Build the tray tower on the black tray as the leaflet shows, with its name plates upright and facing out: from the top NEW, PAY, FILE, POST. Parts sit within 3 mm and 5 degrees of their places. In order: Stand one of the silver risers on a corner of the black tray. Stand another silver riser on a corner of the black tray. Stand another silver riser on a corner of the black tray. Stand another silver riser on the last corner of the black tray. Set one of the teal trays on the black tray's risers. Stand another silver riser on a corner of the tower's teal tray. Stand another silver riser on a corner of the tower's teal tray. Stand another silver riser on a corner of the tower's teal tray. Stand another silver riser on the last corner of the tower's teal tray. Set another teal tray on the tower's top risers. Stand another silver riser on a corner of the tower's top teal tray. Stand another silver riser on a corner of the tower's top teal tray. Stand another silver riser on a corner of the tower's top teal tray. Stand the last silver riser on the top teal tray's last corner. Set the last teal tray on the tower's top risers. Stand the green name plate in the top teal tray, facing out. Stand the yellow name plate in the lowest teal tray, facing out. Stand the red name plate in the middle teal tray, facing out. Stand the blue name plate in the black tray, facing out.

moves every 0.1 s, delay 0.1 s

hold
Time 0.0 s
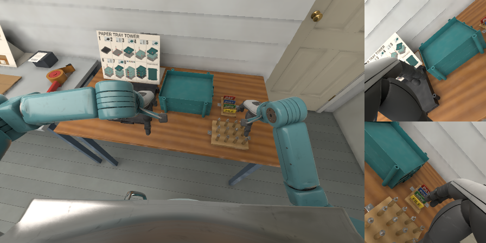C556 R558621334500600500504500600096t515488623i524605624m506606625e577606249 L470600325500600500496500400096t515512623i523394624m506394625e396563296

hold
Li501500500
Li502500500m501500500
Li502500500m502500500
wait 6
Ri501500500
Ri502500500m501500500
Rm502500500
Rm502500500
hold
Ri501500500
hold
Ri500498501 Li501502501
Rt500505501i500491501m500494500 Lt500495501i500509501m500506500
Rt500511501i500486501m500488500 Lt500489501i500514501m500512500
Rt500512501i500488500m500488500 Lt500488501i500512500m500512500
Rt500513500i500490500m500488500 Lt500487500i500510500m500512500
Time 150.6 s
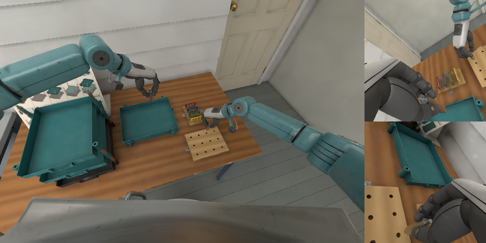C556 R530650350500600500415500552008t515533624i524555625m507558626e591581282 L466601353501600500419500441008t515465624i524442626m507441625e390553295

R499448495499507500500
R499448493500511500500
R499449492500513500500
R499449491499514500500
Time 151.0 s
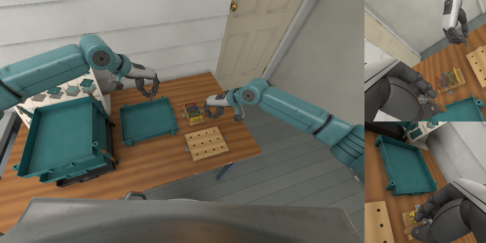C556 R530627347500600501420500561008t515533624i524555625m507558626e599573282 L466601353501600500419500441008t515465624i524442626m507441625e390553295

R498453491499514500500
R498460492500512500500
R499470494500509500500
R500478496499506500500 Lt500496500i499504499
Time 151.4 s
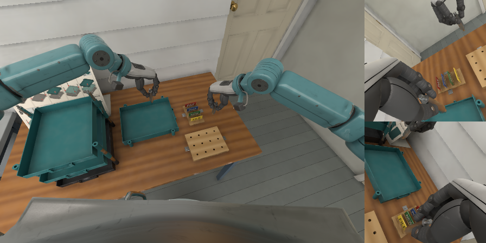C556 R529607344501600500434500575008t515533624i524555625m507558626e603568283 L466601353501600500419500441008t515465624i524442626m507441625e390553295

R499487498499503500500
R499494499
hold
hold
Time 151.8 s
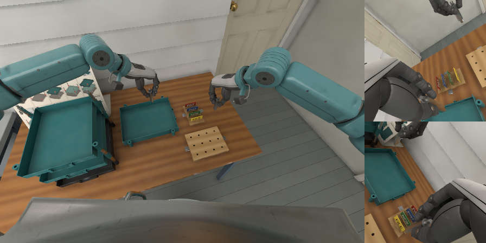C556 R529601342501600500439500579008t515533624i524555625m507558626e603566284 L466601353500600500419500441008t515465625i524443626m507441625e390553295

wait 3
R499501501
hold
R500500500
hold
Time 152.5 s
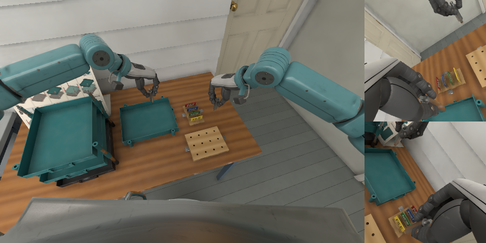C556 R529601343501600500438501579008t515533624i524555625m507558626e603566284 L466601353500600500419500441008t515465625i524443626m507441625e390553295

hold
B500501501
B498507508
B493517520
B487528534
B482539547
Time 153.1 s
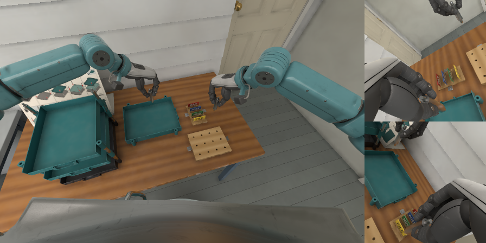C556 R529601342500600500438500579008t515533624i524555625m507558626e602566283 L465601353500600499419500441008t515465625i524443626m507441625e389553294

B479547557
B476552564
Lt502495499 B474555568
B474555569
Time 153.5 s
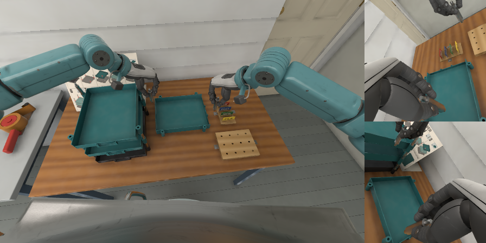C556 R529601342500600500438501579008t515533624i524555625m507558626e603566283 L466601353500600500419500441008t515465625i524443626m507441625e390553294

B475553567
B477549561
B480542552
B485533541
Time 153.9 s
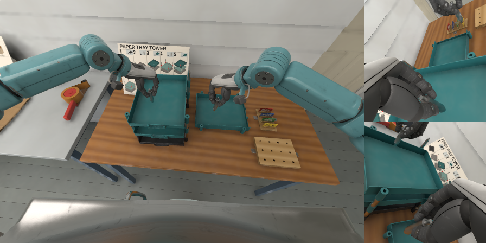C556 R529601342501600500438501579008t515533624i524555625m507558626e604566284 L466601353501600500419500441008t515465625i524443626m507441625e390553295

B490523528
B496512514
hold
R502501501500500501500
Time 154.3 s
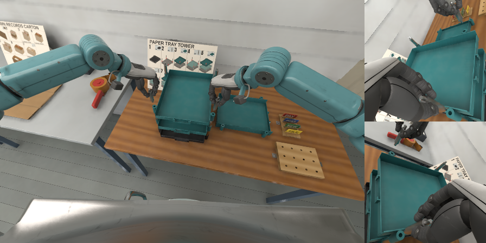C556 R529601343501600500438501579008t515533624i524555625m507558626e604566284 L466601353501600500419501441008t515465625i524443626m507441625e391553295

hold
hold
hold
hold
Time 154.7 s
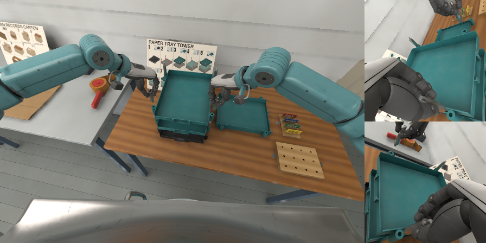C556 R529601343500600500438500579008t515533624i524555625m507558626e603566284 L466601353501600500419500441008t515465625i524443626m507441625e390553295

hold
hold
hold
R500508502 L500508502
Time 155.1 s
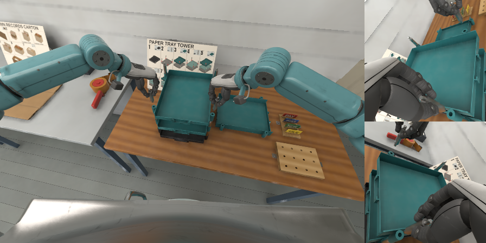C556 R529601343500600500438500579008t515533624i524555625m507558626e603566284 L466601353500600500419500441008t515465625i524443626m507441625e390553295

R500516504 L500516504
R500516503 L500517504
R500512501 L499513502
R500506500 L499507500
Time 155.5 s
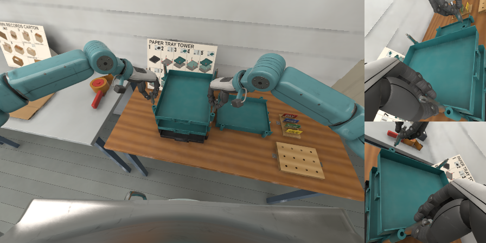C556 R529606344500600500438500579008t515533624i524555625m507558626e602568283 L466606355500600499419500441008t515465625i524443626m507441625e391555295

R500502500
hold
hold
hold
hold
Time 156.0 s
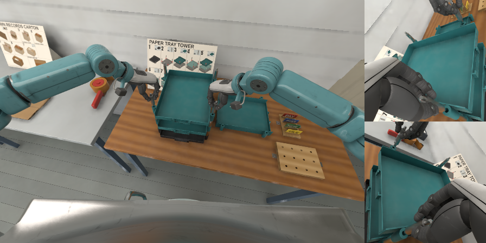C556 R529607344500600500438500579008t515533624i524555625m507558626e602569283 L466607355500600500419500441008t515465625i524443626m507441625e391556295

hold
R501499500
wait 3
R500502501 L501501500
R500505501 L502503499
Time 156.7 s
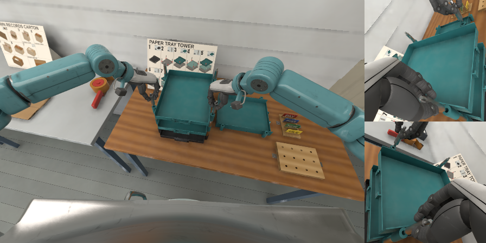C556 R529607344500600500438500579008t515533624i524555625m507558626e602569283 L466607355500600500419500441008t515465625i524443626m507441625e391556295

R500505500 L501504499
R500504500 L500504500
R500505500 L500505500
R499506500 L500506500
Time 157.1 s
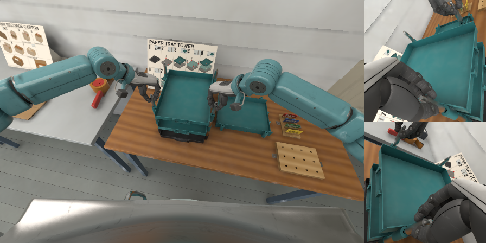C556 R529610344500600500438500579008t515533624i524555625m507558626e602570282 L466610354501600500419500441008t515465625i524443626m507441625e391557295

R499507499 L499507500
R499506499 L499506500
R500504500 L500504500
hold
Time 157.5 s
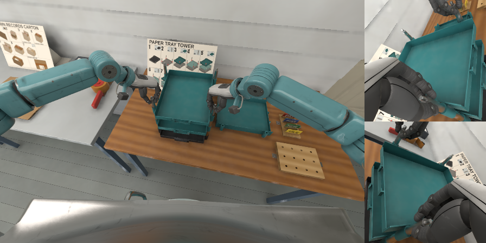C556 R529612344500600500438500579008t515533624i524555625m507558626e602571282 L466612354500600500419500441008t515465625i524443626m507441625e392558294

R500500500
hold
Rt499502499 Lt501496499i500503499
Rt500501500i500499500m500499500 Lt500499500i500501500m500501500
Rt500499500i500501500m500501500 Lt500501500i500499500m500499500
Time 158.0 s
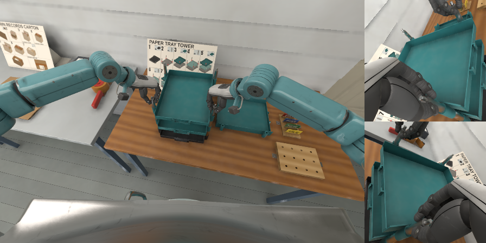C556 R529612344500600500438500579008t515533624i524555625m507558626e602571282 L466612355500600500419500441008t515465625i524443626m507441625e392558294

Rt500499500i500502500m500502500 Lt500501500i499499500m500498500
Rt500498500i500503500m500502500 Lt500502500i499498500m500497500
Rt500497500i500503500m500503500 Lt500503500i500497500m500497500
Rt500494500i500507500m500506500 Lt500506500i500494500m500495500
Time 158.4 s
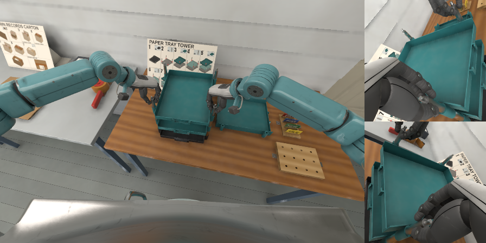C556 R529612344500600500438500579011t515532624i524557625m507560626e602571282 L466612355500600500419500441012t515467626i524441626m507439625e392558294

Rt500492500i500511500m500509500 Lt500510499i500490499m500490500
Rt500495500 Lt500507499m500493500
Rt500498500i500506500 Lm500497500
Li500499500m500501500
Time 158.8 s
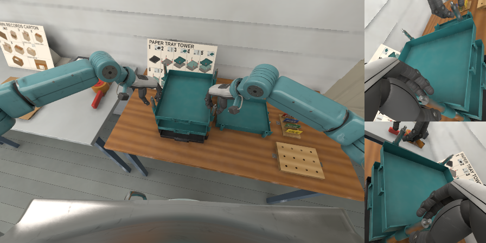C556 R529612344500600500438500579028t515524624i524567625m507568626e602571282 L466612355500600500419500441029t515475625i524432625m507430625e392558294

hold
R500498500 L500498500
R500490500 L500490500
R500480501 L501481499
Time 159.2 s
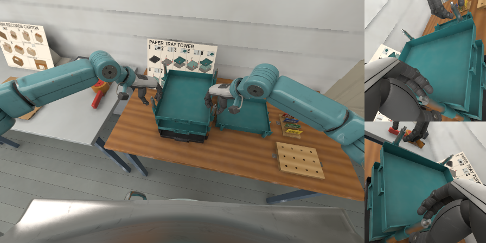C556 R529611344500600500438500579030t515524624i524569625m507569626e602571282 L466611354500600500419500441030t515476624i524431625m507431625e392558294

R502472504500502501500 L506472496500499500500
R504471508499505501500 L514469493501498500500
R506478513499510502500 L525477488501496500500
R506487515498513503500 L533488485501494500500
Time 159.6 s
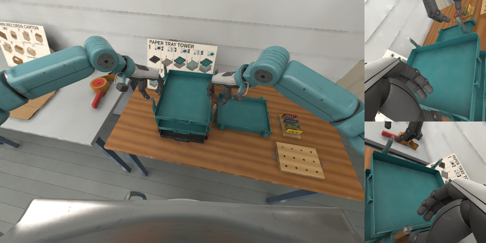C556 R530600346499600499443500582030t515524624i524569625m507569626e602567284 L470600352501600501421501439030t515476624i524431625m507431625e391554296

R506493514498512503500 L532494485501494500500e515498511
R505495511499510502500 L527495487500495500500
R504496508500508502500 L520496491500496499500
R503497506500505501500 L513498494
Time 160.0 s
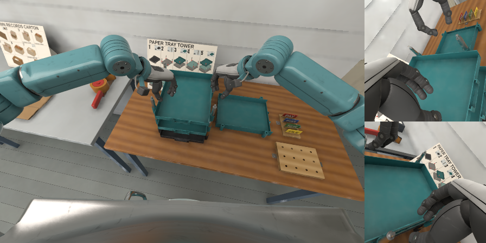C556 R532597352495600498457500590030t515524624i524569625m507569626e601565286 L483597346501600501426501433030t515476624i524431625m507431625e397553300

R502499503500503500500 L506499497500499500500
R500500501500501500500
hold
hold
L500500500 B500499500
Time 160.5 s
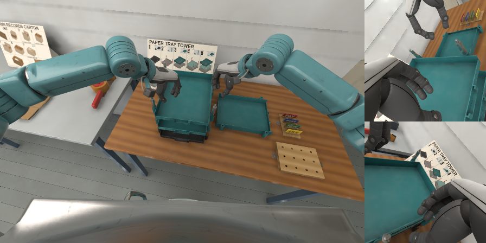C556 R533597353494600498461500592030t515524624i524569625m507569626e600565287 L485596345501600501427502431030t515476624i524431625m507431625e399554301

B502494502
B505485507
B509473512
B513463516
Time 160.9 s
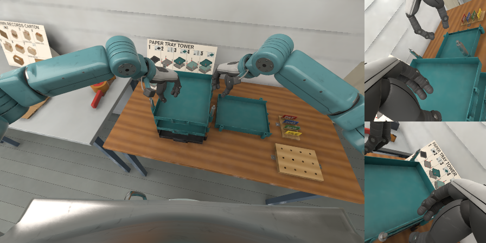C556 R533596353494600498461500592030t515524624i524569625m507569626e600565286 L485596345501600502427502431030t515476624i524431625m507431625e399554301

B516455520
B518448523
B519443525
B520441526
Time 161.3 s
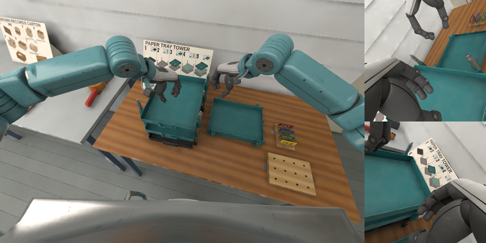C556 R533596353494600498461500592030t515524624i524569625m507569626e598565285 L485597345501600502427502431030t515476624i524431625m507431625e397554301

B521440527
B521442526
B519445525
B517451522
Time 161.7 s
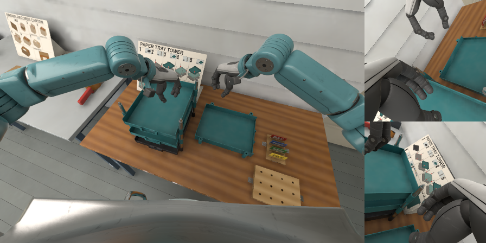C556 R533597353494600498461500592030t515524624i524569625m507569626e597565285 L485597345501600501427502431030t515476624i524431625m507431625e397554301

B514458519
B511467515
B508476511
B505487506
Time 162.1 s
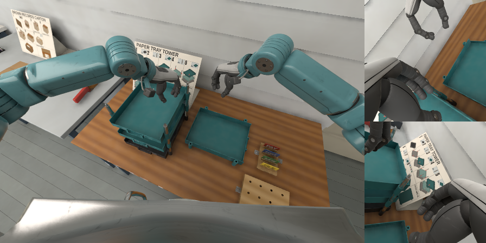C556 R532597353494600498461500592030t515524624i524569625m507569626e599565286 L485597345501600501427501431030t515476624i524431625m507431625e398554301

hold
hold
hold
hold
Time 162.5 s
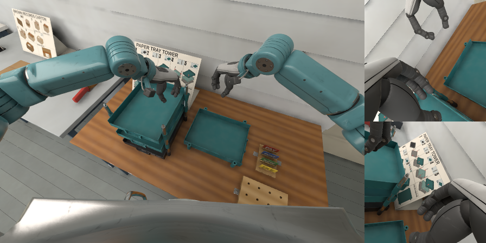C556 R533596353494600498461500592030t515524624i524569625m507569626e601565287 L485596345501600501427502431030t515476624i524431625m507431625e400554301

hold
hold
hold
hold
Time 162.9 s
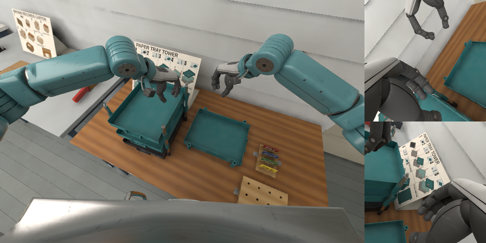C556 R533597353494600498461500592030t515524624i524569625m507569626e600565286 L485597345501600501427502431030t515476624i524431625m507431625e399554301

R500505500e497511499 L500505500e502515499
R500514500e494527499 L500514500e504535497
R500522500e492537499 L500521500e506546497
R500523501e493537500 L500522501e507545498
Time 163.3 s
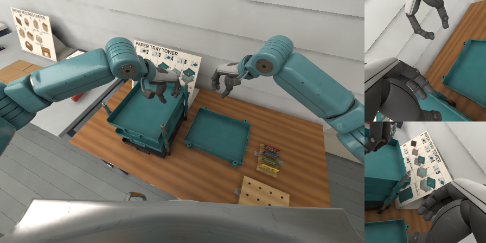C556 R533597352494600498461500592030t515524624i524569625m507569626e599567286 L485597344501600501427502431030t515476624i524431625m507431625e400557300

R500519501e493533501 L500519501e507541498
R500511499e493525500 L500512500e507532498
Re495513499 Le506518498
hold
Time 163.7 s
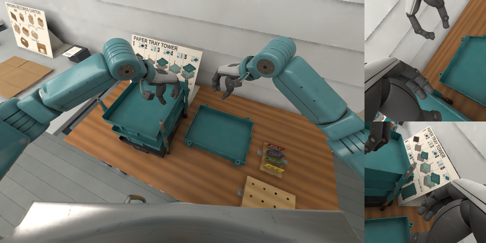C556 R533596350494600498461500592030t515524624i524569625m507569626e596574283 L485596343501600501427502431030t515476624i524431625m507431625e403567296

hold
hold
hold
R502508505499504501500 L510507495500498500500
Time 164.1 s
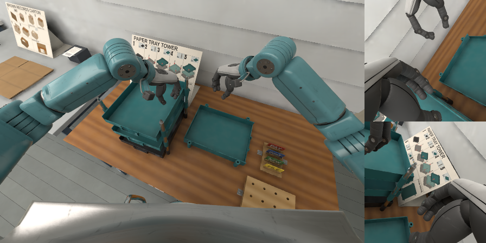C556 R533596350494600498461500592030t515524624i524569625m507569626e596575283 L485597343501600501427502431030t515476624i524431625m507431625e403569296

R504516509499508502500 L520515490501496500500
R506524514499512503500 L530524485501495500500
R507529518499514503500 L537529482501493499500
R508532519498516503500 L540531480501492499500
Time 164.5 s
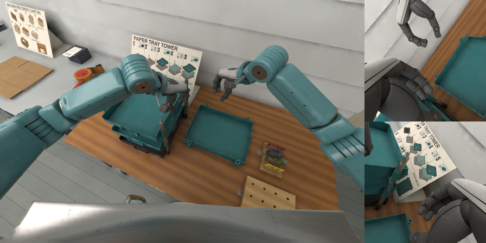C556 R534604355490599497473500596030t515524624i524569625m507569626e594577282 L495604338501600502432502427030t515476624i524431625m507431625e409573296

R509532519498516504500 L540531480502493499500
R508532518498516504500 L540531479502493499500
R508532518499516503500 L541531479501492499500
R508533519499516503500 L541532480501492499500
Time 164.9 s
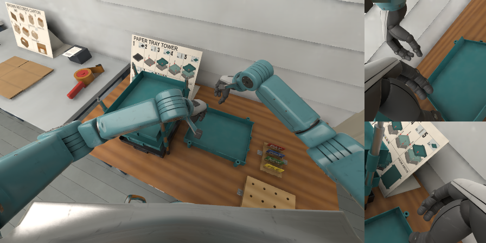C556 R538618363484599496497503600030t515524624i524569625m507569626e589582281 L512618329502600504441505420030t515476624i524431625m507431625e424584293

R508532519499517504500 L540532480502493499500
R508532519498517504500 L540531480502493499500e539514484
R508532518498516503500 L540531479501493499500e539506489
R508532518499516503500 L540532480501493499500e540497495
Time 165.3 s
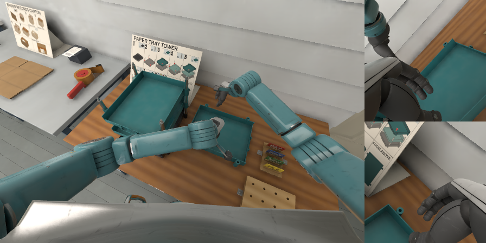C556 R541632371478597498521507598030t515524624i524569625m507569626e582586282 L530631320502600506450507413030t515476625i524431625m507431625e441592287

R507533516499515503500 L537532482502493499500e539496494
R505532512500511502500 L527531487502495499500e531500489
R502529508500505501500 L517531491500497500500
R501522504 L508525495
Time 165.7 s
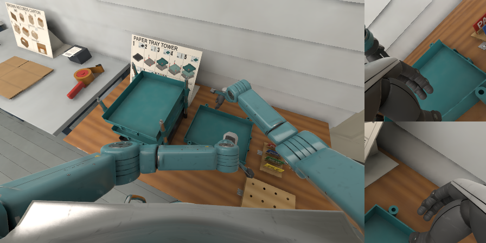C556 R544646377474596500538510592030t515524624i524569625m507569626e573587285 L543645314502600508458509410030t515476625i524431625m507431625e457591283

R500516501501501500500 L502518498500500499500
R500509500 L500510500
hold
L500500500
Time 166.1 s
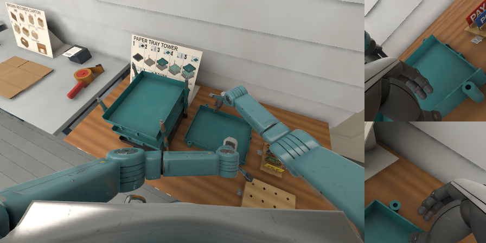C556 R544652377473596501539510592030t515524624i524569625m507569626e569587286 L545652313503600508459509409030t515476625i524431625m507431625e461593279

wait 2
Le501495506
Le501491511
R500501500t500503500i500498500m499497499 L500500500t500497500i500502500m500502500e502491511
R500506500t500505500i500495500m499494499 L500506500t500494500i500505500m500505500e503498501
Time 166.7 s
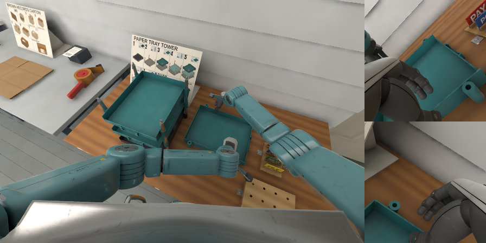C556 R544652378474596501539509592030t515524624i524569625m507569626e569587286 L545652313503600508459509409030t515476625i524431625m507431625e461591282

R500513500t500505500 L500513500e503506491
R499516500t500505500i500495500m500496500 L500518499500500501500t500495500i500505500m500505500e504508489
R499517500t500504500i500495500m500496500 L500518500t500496500i500505500m500505500e505505492
R501514500t500504500i500495500m500496500 L500514500t500495500i500505500m500505500e504501496
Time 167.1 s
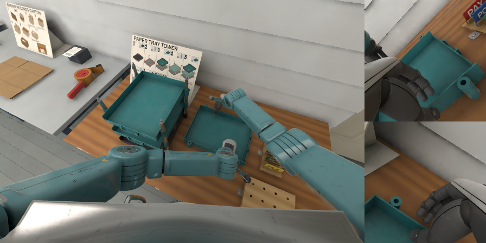C556 R544657378473596501539510592019t515530624i524564625m506563625e566586287 L545657313502600508459508409019t515470625i524436625m507436625e462592280

R500510500t500504500i500495500m500496500 L500510500t500495500i500505500m500505500e503498499
R500506500t500504500i500495500m500496500 L500506500t500495500i500505500m500505500e502497502
R500504501t500504500i500495500m500496500 L499504500t500495500i500505500m500505500e501497503
Rt500505500i500494500m500496500 Lt500495500i500506500m500505500e501498502
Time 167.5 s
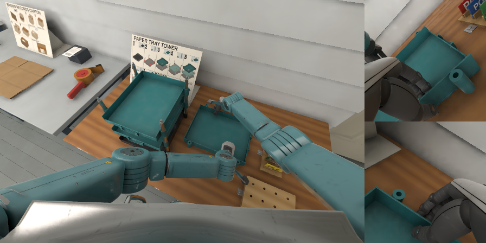C556 R544661377474596501539510592009t515534624i524558626m506558625e563586288 L545661313502600508459508409007t515464625i524442626m507442625e464591279

Rt500505500i500494500m500496500 Lt500495500i500506500m500505500
Rt500505500m500496500 Lt500498499i499502499m500501499
Rt500501499i500498499m500498500 Lt501492497i498504498m499504498
Rt500507497i499496498m500499499 Lt502486494i498506496m499506496
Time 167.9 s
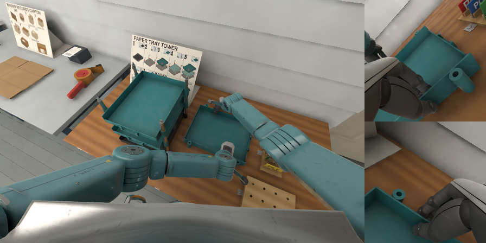C556 R544662378473596501539509592001t515538625i524553626m506554625e562585289 L545662313502600508459508409000t515461625i524446626m507446626e464591280

Rt501513495i498493497m500497497 Lt502485494i498508497m499507496
Rt502517494i497491497m500495497 Lm499508496
hold
R500500500
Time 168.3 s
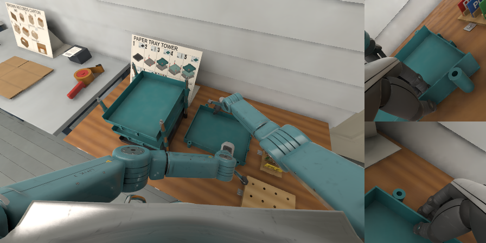C556 R544662378474596501539510592000t515539624i524552626m506553624e562585289 L545662313502600508459508409000t515459624i523446626m506446625e464591280

Ri498491496 Li499508497
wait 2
R500492500 L501491500e496502500
R500482500 L501481500e493503500
R503471501500501500500 L500472501500501500500
R507464502500503500500 L499466502500503500500
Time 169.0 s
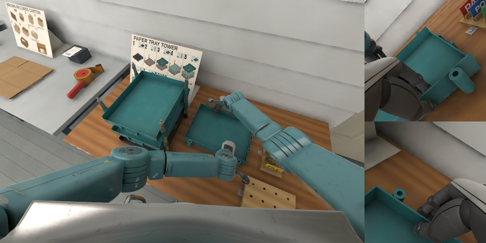C556 R544659377474596501539509592000t516539624i525552626m507553624e565586287 L545658313502600508459508409000t515460624i524447626m506447625e463592279

R515463504499508500500 L497464505500508500500
R524464506499512500500 L495464508500513500500
R528464507500515500500 L493465511500515500500e478484525
R529465505500516500500 L494465512500516500500e480480526
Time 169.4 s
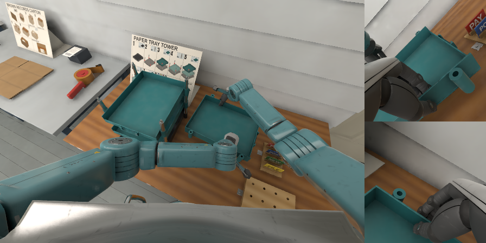C556 R550643379474597504549510587000t516539624i525552626m507553624e573586286 L544643315503600508449509415000t515460624i524447626m506447625e456589286

R529465504500516500500 L494465513500516500500e482479524
R529465504500515500500 L494465514500516500500e483477522
R529465503500515500500 L495465516500516500500t501485495m500506497
R528466501500516500500e511487506 L496466516500516500500
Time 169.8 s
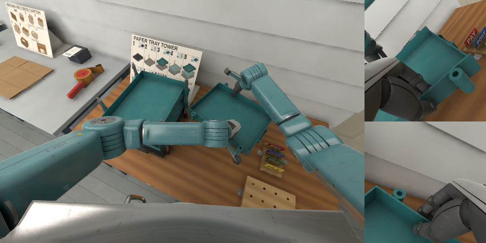C556 R565627382476596511570510570000t516539624i525552626m507553624e579581288 L541626321505600507428509431000t515460624i524447626m506447625e446577299

R527466500500516500500 L496466517499516500500e489468521
R527466499499515500500 L496465518499516500500e491465520
R527465499499515500500 L496465520500515500500
R526465498500516500500 L498465520500515500500
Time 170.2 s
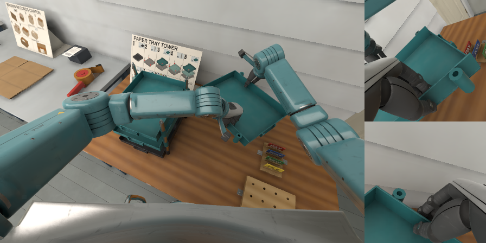C556 R575614382478596515583510554000t516539624i525552626m507553624e582577290 L539614327506600506415508448000t515460624i524447626m506447625e443567305

R525465497500516500500 L498466521500516500500
R524465496500515499500 L499466522500516500500
R523465495499515499500 L500465523500516500500
R522466494499515500500 L501465522500515500500
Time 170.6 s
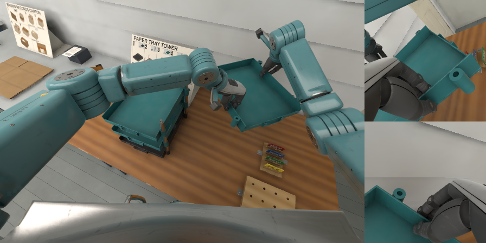C556 R586599381483596520594510533000t516539624i525552626m507553624e584571293 L539599337508600504405508469000t515460624i524447626m506446625e442555309

R518471495500513500500 L501470519500514500500
R514476495500511500500 L501476516500511500500e515482501
R510482496500508500500 L501483511500508500500e512482501
R507487498500505500500 L501487508501506500500e510486501
